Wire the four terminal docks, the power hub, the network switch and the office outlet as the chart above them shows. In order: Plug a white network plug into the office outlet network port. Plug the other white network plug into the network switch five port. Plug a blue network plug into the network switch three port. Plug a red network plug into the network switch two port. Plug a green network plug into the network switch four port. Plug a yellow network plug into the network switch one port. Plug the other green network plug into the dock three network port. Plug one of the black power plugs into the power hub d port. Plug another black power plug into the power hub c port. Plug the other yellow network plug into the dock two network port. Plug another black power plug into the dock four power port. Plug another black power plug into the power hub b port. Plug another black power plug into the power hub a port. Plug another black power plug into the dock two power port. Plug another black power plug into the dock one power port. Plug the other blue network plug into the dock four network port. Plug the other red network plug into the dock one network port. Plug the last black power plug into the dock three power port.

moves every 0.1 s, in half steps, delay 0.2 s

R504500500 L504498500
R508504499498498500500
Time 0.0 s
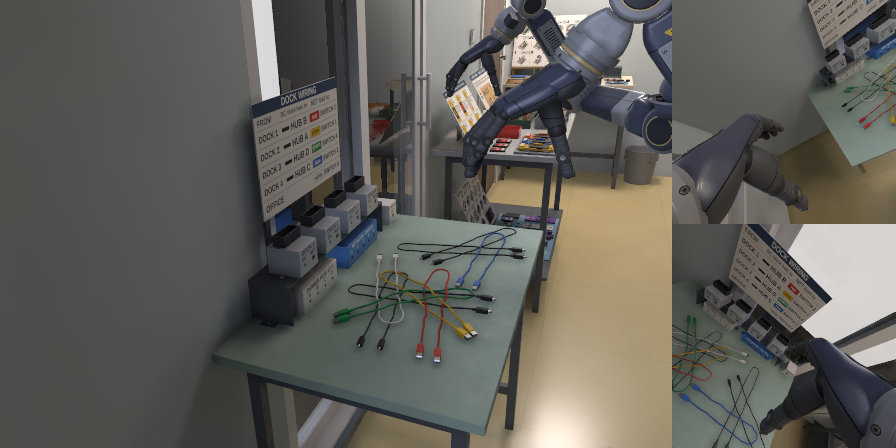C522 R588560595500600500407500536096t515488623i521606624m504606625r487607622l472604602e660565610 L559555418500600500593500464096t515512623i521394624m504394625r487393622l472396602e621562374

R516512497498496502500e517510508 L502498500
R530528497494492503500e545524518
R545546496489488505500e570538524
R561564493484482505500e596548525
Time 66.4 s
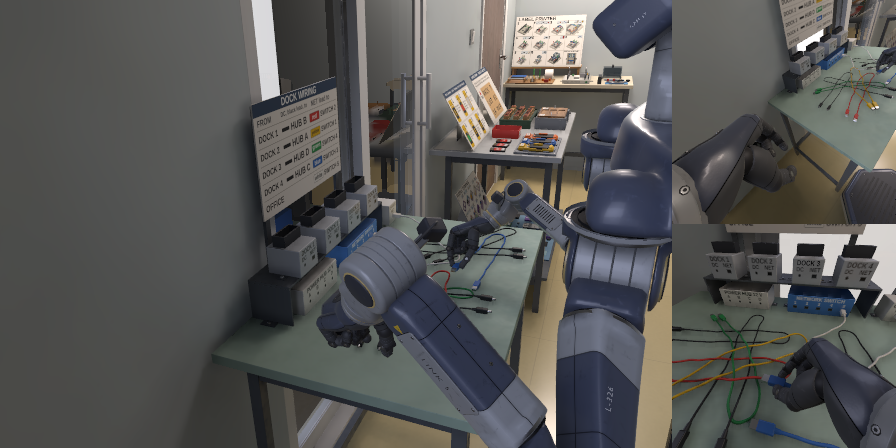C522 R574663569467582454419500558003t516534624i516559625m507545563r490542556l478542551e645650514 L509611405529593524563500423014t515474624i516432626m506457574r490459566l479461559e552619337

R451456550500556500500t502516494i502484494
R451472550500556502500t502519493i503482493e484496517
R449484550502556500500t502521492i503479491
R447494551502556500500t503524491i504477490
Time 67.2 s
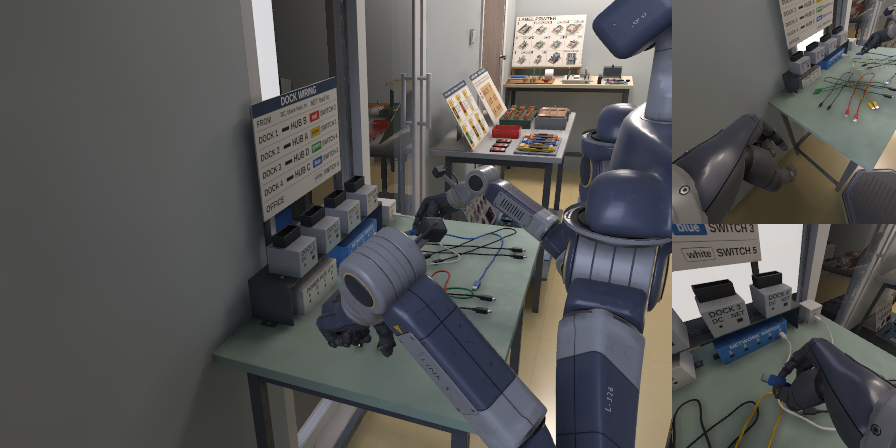C522 R550650593443582492487500599002t516535624i516558625m507545563r490543556l478542551e636647524 L509611405529593524563500423014t515474624i516432626m506457574r490459566l479461559e552619337

R449548550500554498500e439478531
R450558546500548500500e437476528
R452562540502542500500e436474524
R457554534502530498500
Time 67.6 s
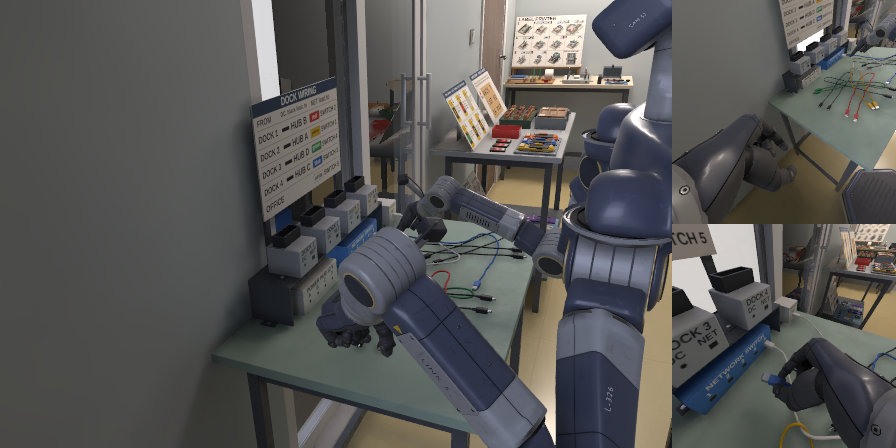C522 R538658605445582515527500596002t516535624i516559625m507545563r490543556l478542551e624644530 L509611405529593524563500423014t515474624i516432626m506457574r490459566l479461559e552619337

R461540529500518498500
R470526519500510498500
R477516512
R489508507500502500500t502522491i504477489
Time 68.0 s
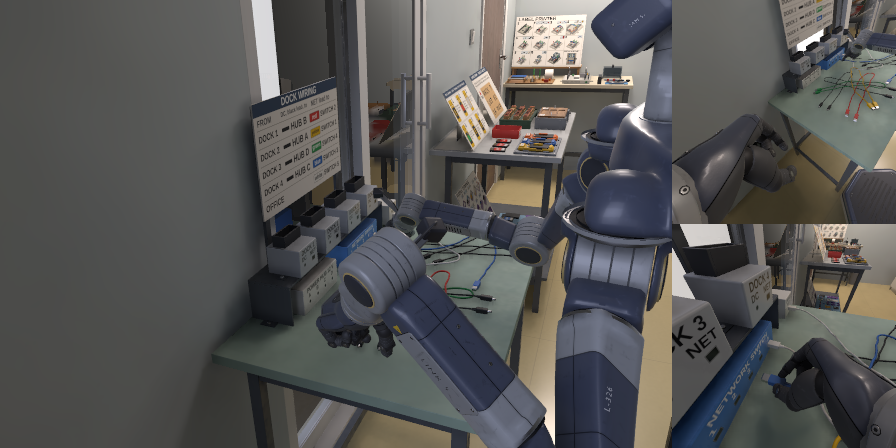C522 R528669612449582526545500589002t516535624i516559625m507545563r490543556l478542551e611638535 L509611405529593524563500423014t515474624i516432626m506457574r490459566l479461559e552619337

Rt501514495i502485494
Rt501510497i501488496
hold
hold
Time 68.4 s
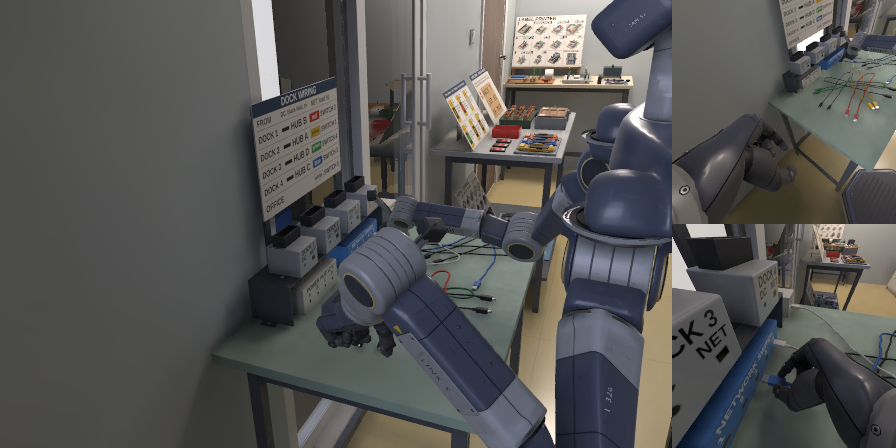C522 R525670614450582527546499589002t516534624i516559625m507545563r490543556l478542551e607635536 L509611405529593524563500423014t515474624i516432626m506457574r490459566l479461559e552619337

Ri502488496
hold
R502500498
hold
R502500500
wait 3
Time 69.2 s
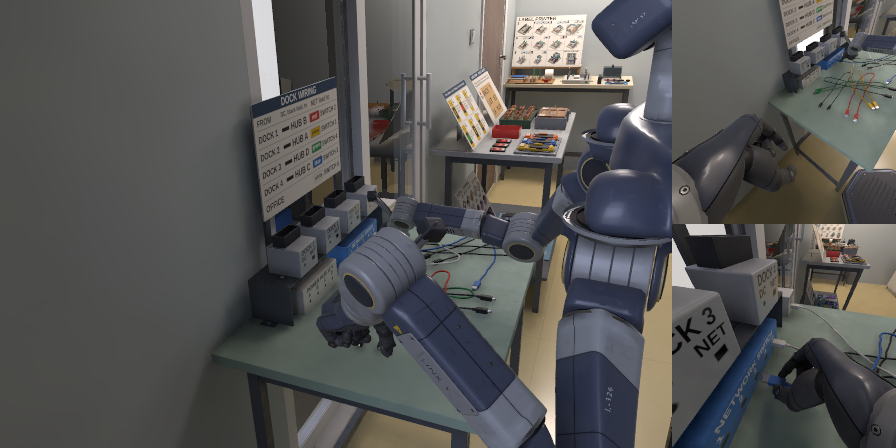C522 R525670613450582527546499589003t516534624i516559625m507545563r490543556l478542551e607635536 L509611405529593524563500423014t515474624i516432626m506457574r490459566l479461559e552619337

R496498502
R489498505502502498500
R489498505
R494498503
R494498501
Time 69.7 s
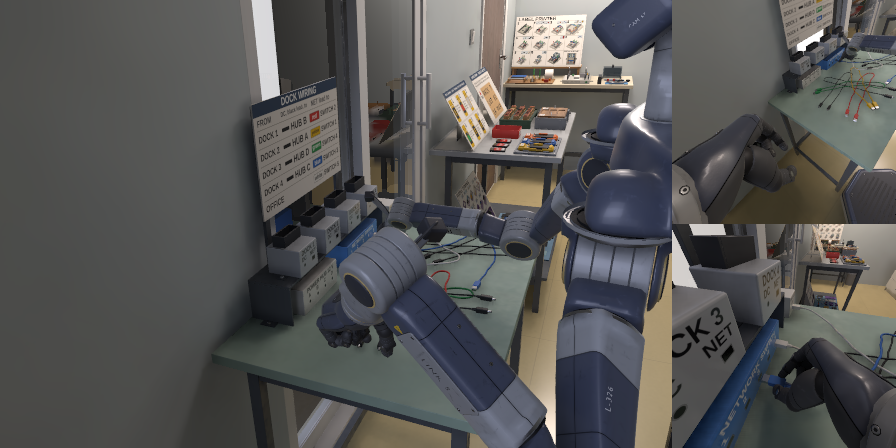C522 R524670614451582528547498588003t516534624i516559625m507545563r490543556l478542551e605634537 L509611405529593524563500423014t515474624i516432626m506457574r490459566l479461559e552619337

R496498502
R498498502
hold
Rt503514495i502486494
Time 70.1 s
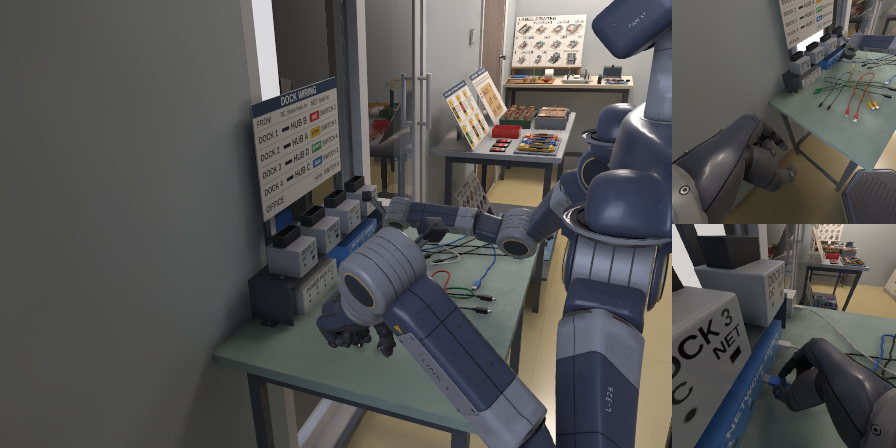C522 R523670615451582528547498588003t515534624i516559625m507545563r490543556l478542551e604633537 L509611405529593524563500423014t515474624i516432626m506457574r490459566l479461559e552619337

Rt504517494i503483493
R498498500t504523491i504477490
R494498497t506534483i507467482
R488498497500502500500t506538479i507463477
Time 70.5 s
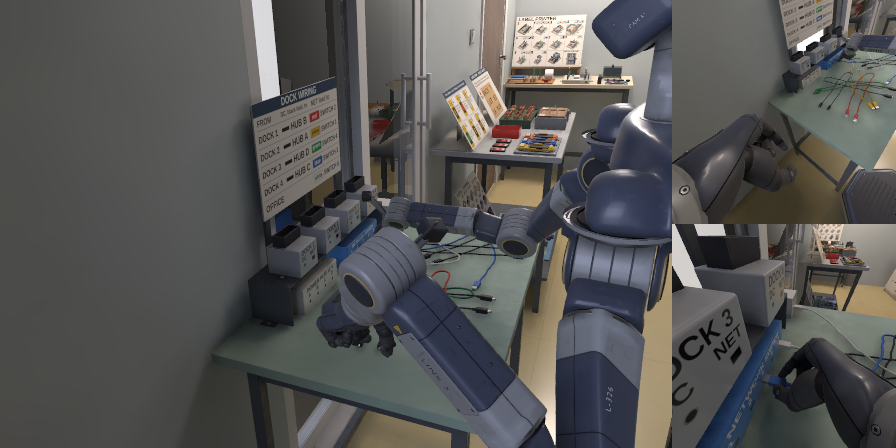C522 R522670615451582528547498588003t515534624i516559625m507545563r490543556l478542551e604633537 L509611405529593524563500423014t515474624i516432626m506457574r490459566l479461559e552619337

R484498497500502500500t506537480
R484498497500502500500i508462477
R488500497
hold
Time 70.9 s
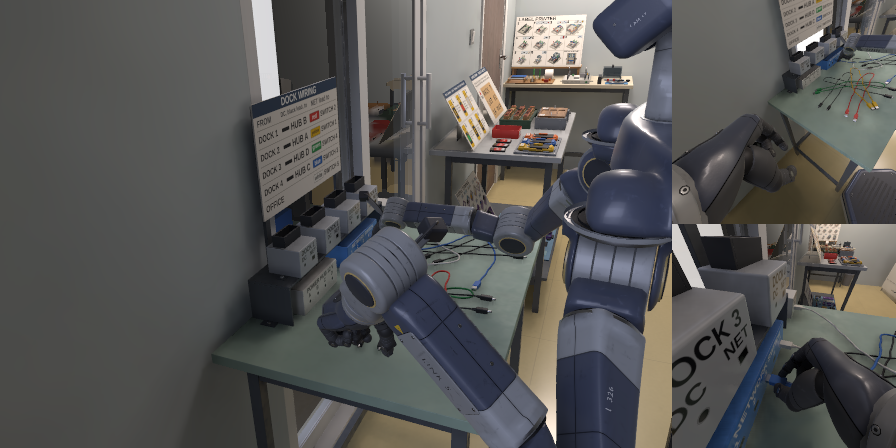C522 R521670615452583529549498587001t515536623i516559625m507545563r490543556l478542551e602632537 L509611405529593524563500423014t515474624i516432626m506457574r490459566l479461559e552619337

hold
hold
hold
hold
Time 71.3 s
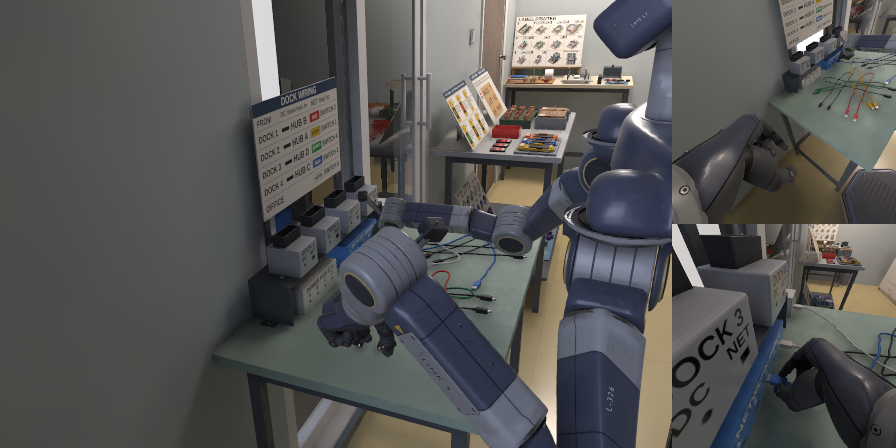C522 R521670615452583529550498587001t515537623i516559625m507545563r490543556l478542551e600631537 L509611405529593524563500423014t515474624i516432626m506457574r490459566l479461559e552619337

R490498497
R488498499
R484498499500500502500
R478498498
R474498500502500502500t509535481i509461476
R472498499502502502500
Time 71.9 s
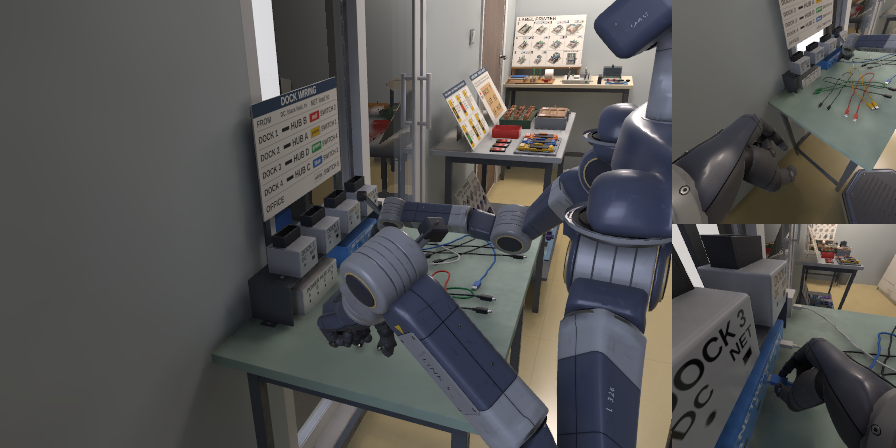C522 R520670615452583529551499586000t514537623i516560625m507545563r490543556l478542551e600630537 L510611405529593524563500423014t515474624i516432626m506457574r490459566l479461559e552619337

R478498498
Rt507535481i509460477
R480498498
hold
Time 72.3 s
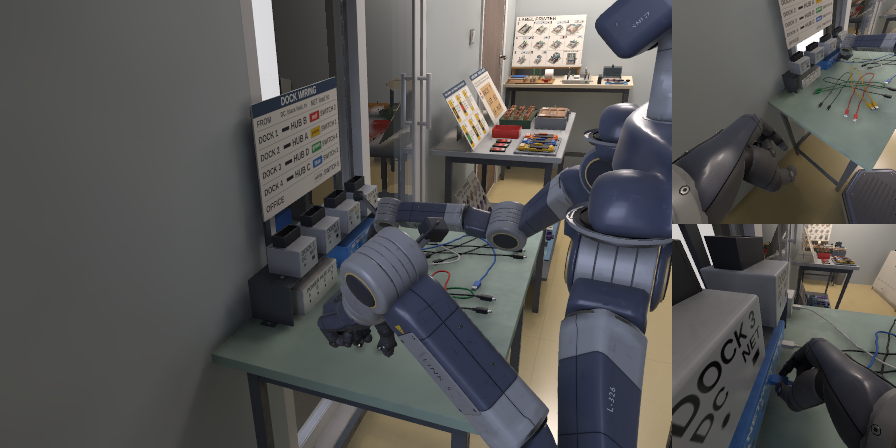C522 R519670615453583531553498585000t513538622i515561625m507545563r490543556l478542551e596628538 L510611405529593524563500422014t515474624i516432626m506457574r490459566l479461559e552619337

Rt508532483i509460478
R490500499t508529485i508462480
R498500498t507527486i507463481
R506500499t507526487i507465483
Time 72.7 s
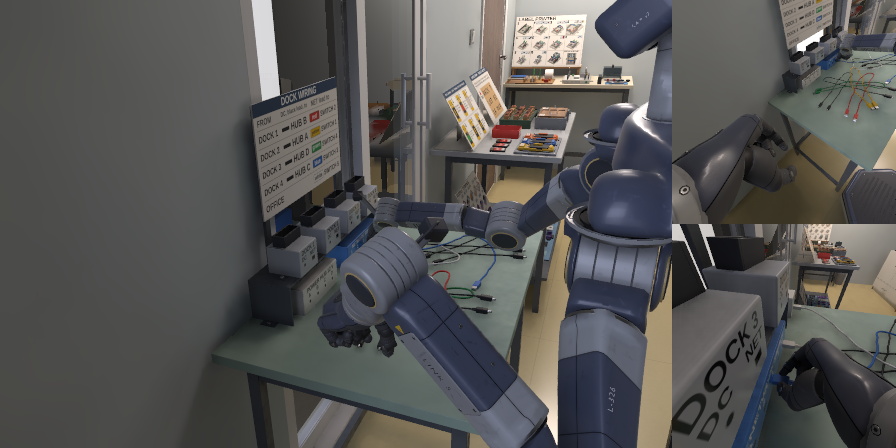C522 R519670615453583531553498585000t512540622i515562625m507545563r490543556l478542551e596628538 L510611405529593524563500423014t515474624i516432626m506457574r490459566l479461559e552619337

R510498499t506526488i507466484
R508498499500498500500t505526488i506467484
Rt504524489i505471487
Rt504521491i505475490
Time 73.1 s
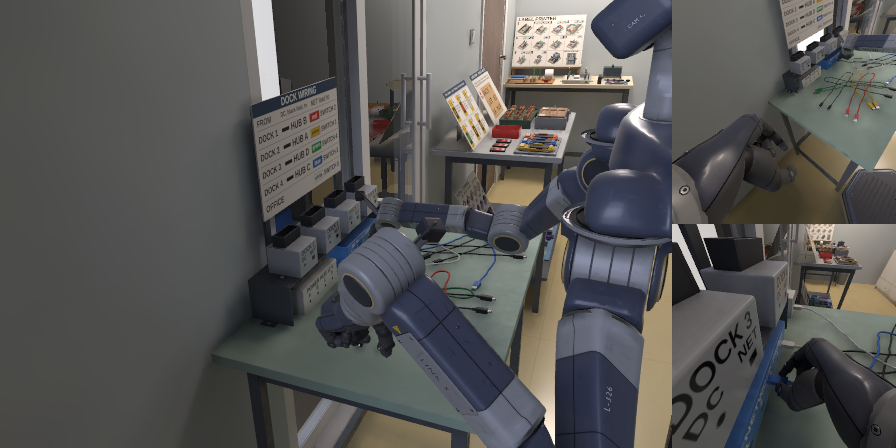C522 R519670615452582531552498586000t513538623i515561625m507545562r490543556l478542551e599630537 L509611405529593524563500423014t515474624i516432626m506457574r490459566l479461559e552619337

Rt503523490i504474488
Rt502518493i504479492
Rt501507498i502492498
Rt500499500i500501500
Rt500498500i500502500
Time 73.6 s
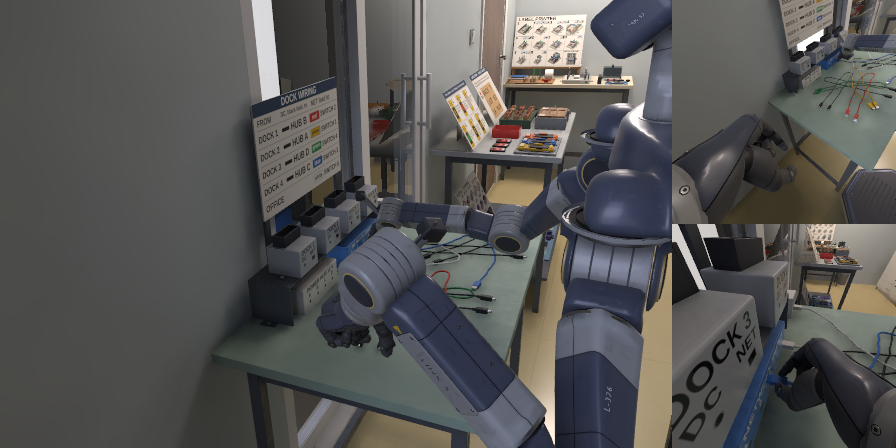C522 R520670615452582530551498586001t514537623i517561626m507545562r490543556l478542551e599630537 L509611405529593524563500423014t515474624i516432626m506457574r490459566l479461559e552619337

R504500500t500497500i500503500
Rt500497500i500504500
Rt500492500i499505499m500499505r500498504l500498504
Rt501493501m500499506r500499504l500499503
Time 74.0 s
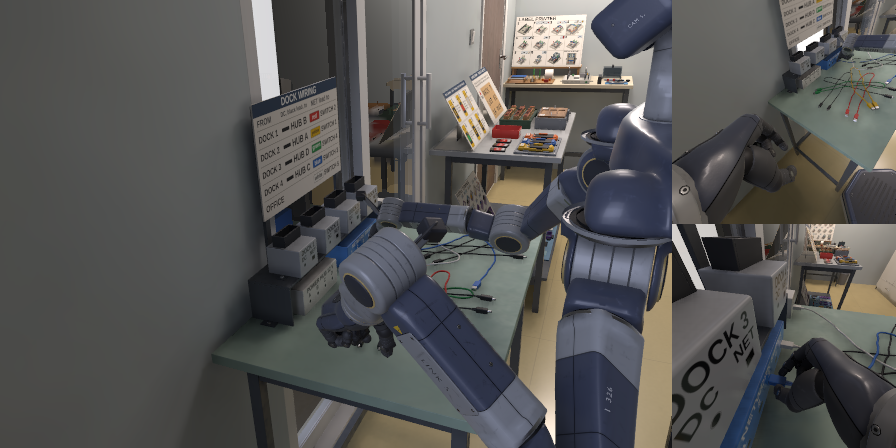C522 R520670615452582530552498586005t514534623i517563626m507545563r490543556l478542551e599630537 L509611405529593524563500423014t515474624i516432626m506457574r490459566l479461559e552619337

Ri499501500m500500506r500498507l501498505
Rm500500506l500500503
Rm500500505r499500503l500500503
Rm500499504r500500502l500500502
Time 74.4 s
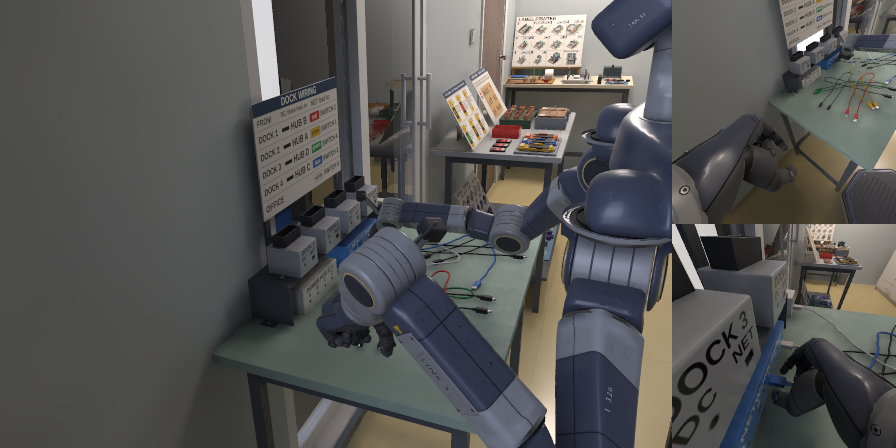C522 R520670615452582530552498586015t515527624i516568625m507544568r490541561l478540555e599630537 L509611405529593524563500423014t515474624i516432626m506457574r490459566l479461559e552619337

Rm499500502r500500502
Rl501500501
R502496498r500500501l501500501
R508488497r500500501
R517478493l500499501
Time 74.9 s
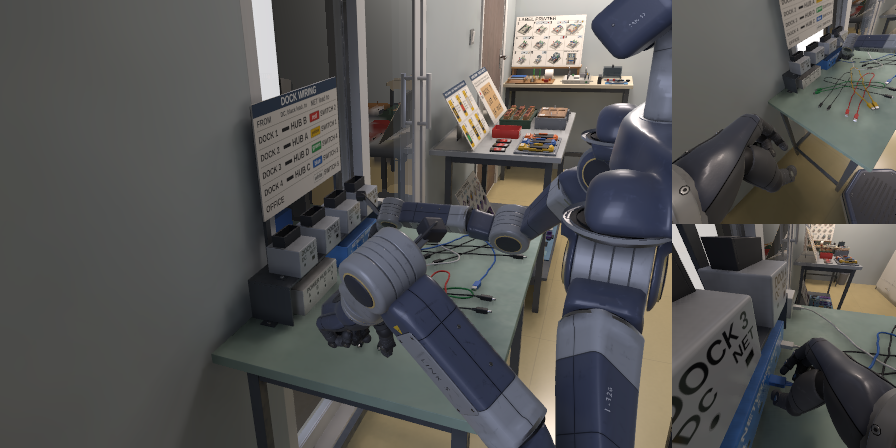C522 R520670615452582530552498586015t515526624i515568626m506543574r490540565l478540558e599630537 L509611405529593524563500423014t515474624i516432626m506457574r490459566l479461559e552619337

R527468488
R534460479500498500500e536518499
R542458454500486500500e557534489
R543460428500470500500
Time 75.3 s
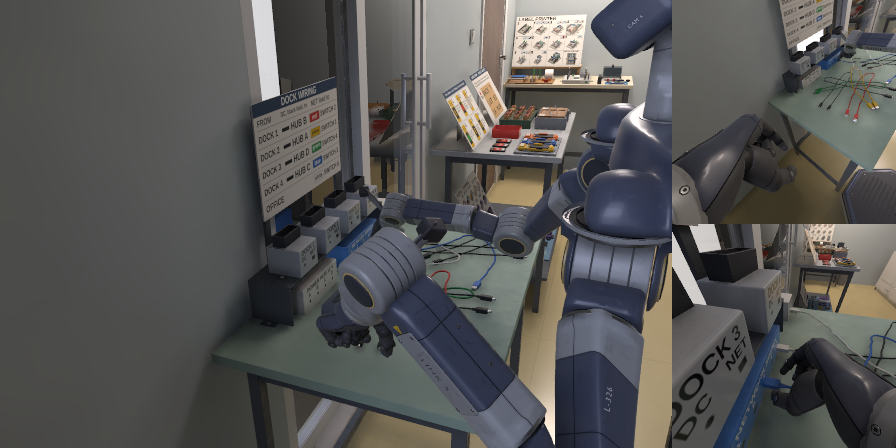C522 R523666614452582531552498586015t515526624i515568626m506543574r490540566l479539559e603632537 L509611405529593524563500423014t515474624i516432626m506457574r490459566l479461559e552619337

R534474409498456500500
R521486398498446500500
R514494393500442502500
R510498392500440502500e555534445
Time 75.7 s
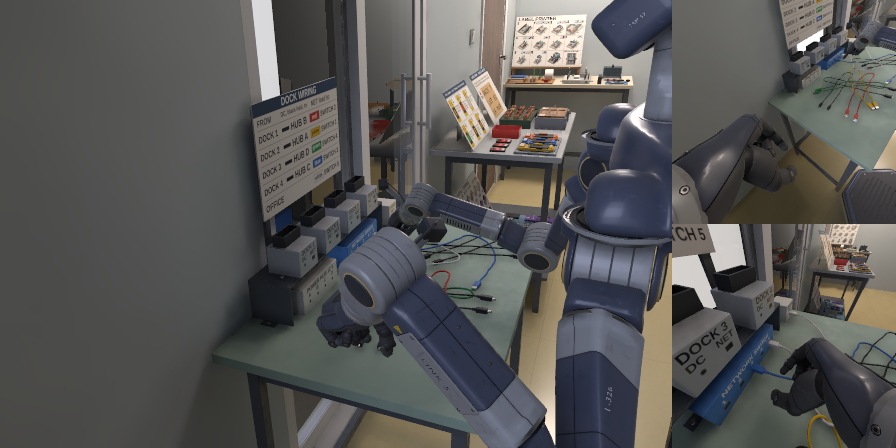C522 R531658599447583520533499594015t515526624i515568626m506543574r490540566l479539559e617642531 L509611405529593524563500423014t515474624i516432626m506457574r490459566l479461559e552619337

R510498392500440500500e549526450
R510498394498440500500
R510498394498440502500
R508498392500440502500
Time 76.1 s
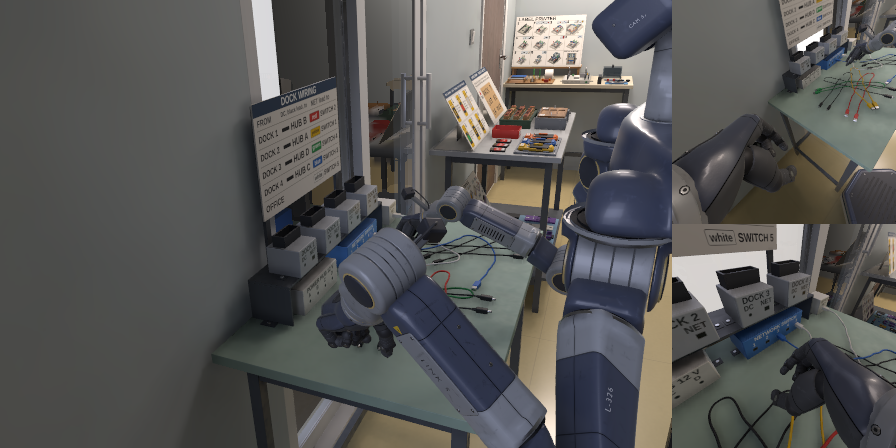C522 R534657575444583496490498600015t515526624i515568626m506543574r490540566l479539559e629650518 L509611405529593524563500423014t515474624i516432626m506457574r490459566l479461559e552619337

R508500392500440500500
R508502392498440500500
R508502392498440500500e510504477
R508504392498442500500e507502487
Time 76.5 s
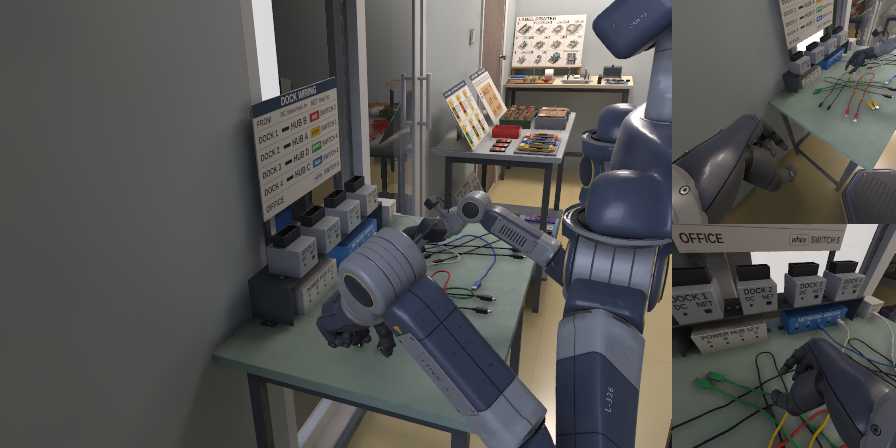C522 R536657551451582472449499586015t515526624i515568626m506543574r490540566l479539559e634654507 L509611405529593524563500423014t515474624i516432626m506457574r490459566l479461559e552619337

R508506392498442500500
R508508392498440500500
R508514394498442500500
R505524400498448500500
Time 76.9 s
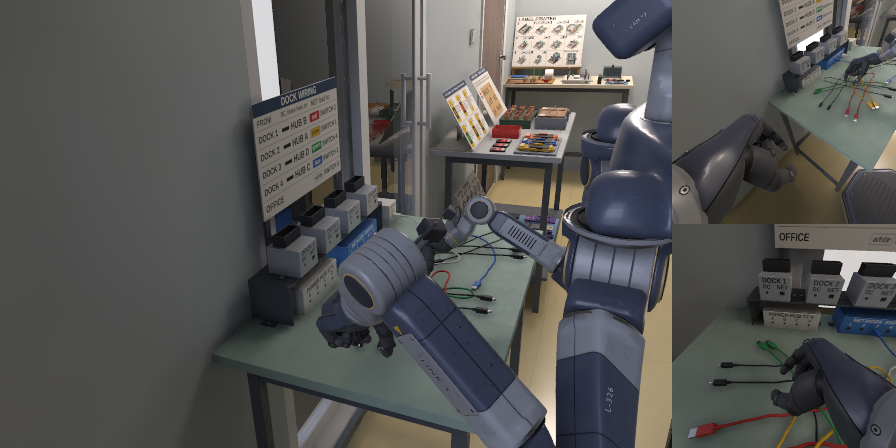C522 R538658526468582453417499556015t515526624i515568626m506543574r490540566l479539559e635655502 L509611405529593524563500423014t515474624i516432626m506457574r490459566l479461559e552619337

R503536420498460500500
R503544442500474500500
R503538466500486500500
R501528486
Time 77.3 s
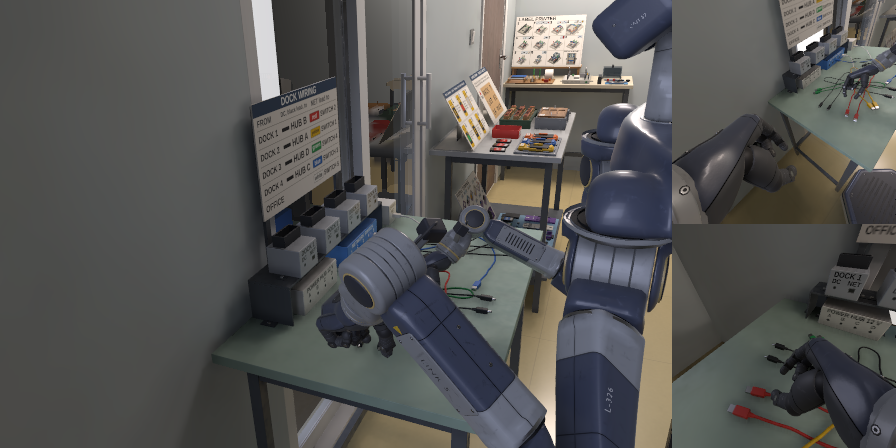C522 R539663505488582444402500521015t515526624i515568626m506543574r490540566l479539559e634655499 L509611405529593524563500423014t515474624i516432626m506457574r490459566l479461559e552619337

R500516496
hold
hold
hold
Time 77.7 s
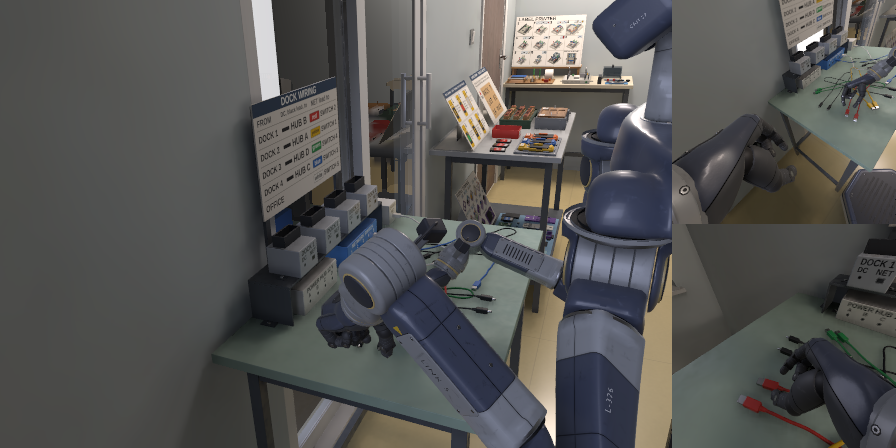C522 R539670500492582443401500515015t515526624i515568626m506543574r490540566l479539559e634656493 L509611405529593524563500423014t515474624i516432626m506457574r490459566l479461559e552619337

hold
hold
R504498502
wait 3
R501512492
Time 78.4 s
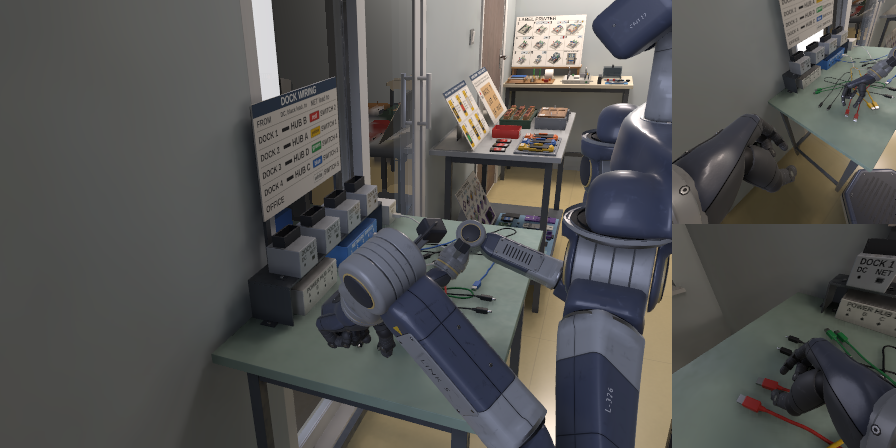C522 R540670500491582443401500515015t515526624i515568626m506543574r490540566l479539559e634656493 L509611405529593524563500423014t515474624i516432626m506457574r490459566l479461559e552619337

R497524486500498500500t500504500i500495500
R497528484500496500500t500505500i500494500
R499526484500496500500t500505500i500494500
R501514492t500504500i500494500
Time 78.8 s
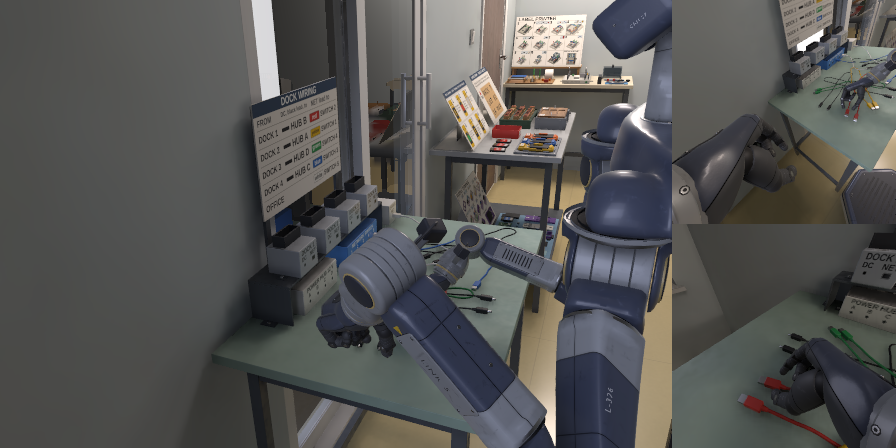C522 R539673498492582443401500514012t515528624i516565626m506543574r490540566l479539559e634656491 L509611405529593524563500423014t515474624i516432626m506457574r490459566l479461559e552619337

R502504498t500504500i500494500
Rt500504500i501493500
Rt500505499i501493498
Rt501515494i503484493m500500498r500500498l500501498
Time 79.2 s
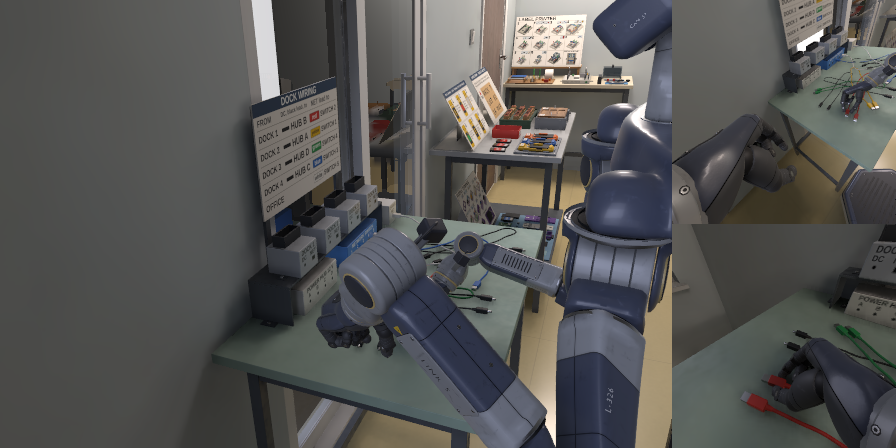C522 R539675496493582443401500513005t516532625i515560626m506544574r490540566l479539559e633656488 L509611405529593524563500423014t515474624i516432626m506457574r490459566l479461559e552619337

Rt502525490i505475488m501500497r500500497l501500497
Rt502529488i505474487l501501497
Rm500500497r500500497l501501497
Rm500500497r500500497
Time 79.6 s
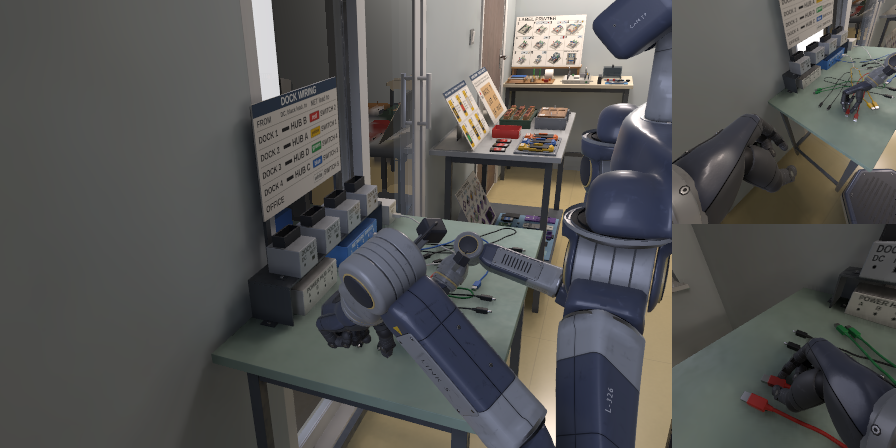C522 R539676496493582443401500513003t516533624i516557625m506544572r490540564l479539557e633656488 L509611405529593524563500423014t515474624i516432626m506457574r490459566l479461559e552619337

Ri505474487m500500497r500500497l500500498
Rm500500497r500500497l500500498
hold
Rm500500497r500501497l500501498
R502498502
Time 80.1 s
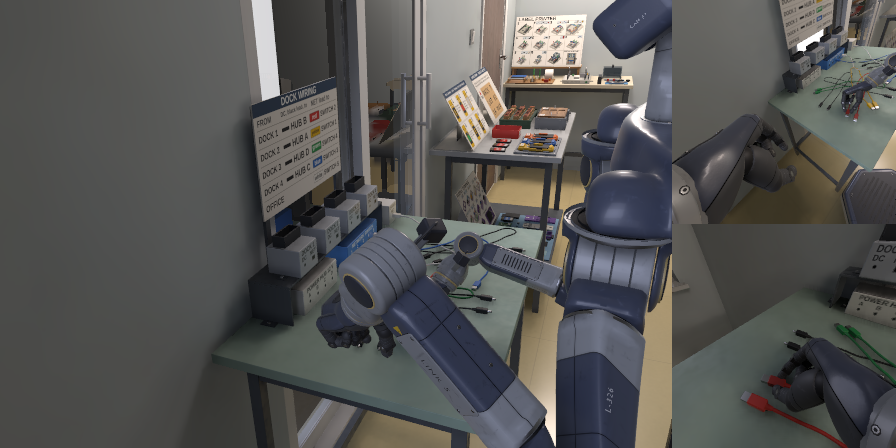C522 R539676496493582443401500513002t516533624i516557625m507544568r490540560l479540554e633656488 L509611405529593524563500423014t515474624i516432626m506457574r490459566l479461559e552619337

R502488502m500500497l500501498
R502472504t502525490i504477489r499501499
R501452514500508502500t502517494i502485494m500501498r499501499l500501499
R501434530500516502500t502513496i501488496e507496553
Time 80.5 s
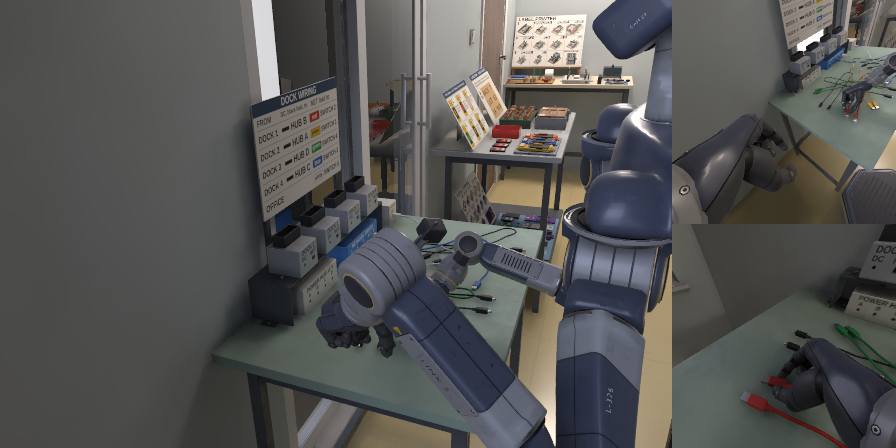C522 R539675497493582443401500513002t515533624i516557625m507544565r490541557l479541552e633656489 L509611405529593524563500423014t515474624i516432626m506457574r490459566l479461559e552619337

R500422548498524500500i502488496r500501499e509492573
R500418562498532500500e503486577
R497418572500538500500
R497424580500542500500
